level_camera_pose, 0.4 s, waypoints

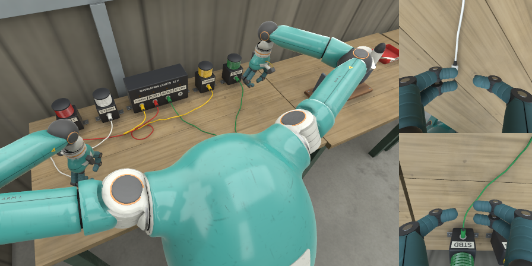R 252 684 814, -1 100 -1, -86 -1 -51, 23, tips 0 -20 129, 12 19 131, -12 19 130. L -342 736 392, 0 100 1, 30 -1 95, 22, tips 0 20 130, 12 -19 131, -12 -20 131. Base. Camera 1614, 2 79 62, 100 -2 0
R563671454499600499414499449023t500500500i500500500m500500500 L415684348500600501530499595022t500500500i500500500m500500500 B500500500

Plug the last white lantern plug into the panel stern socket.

L414685343500600501551500586022
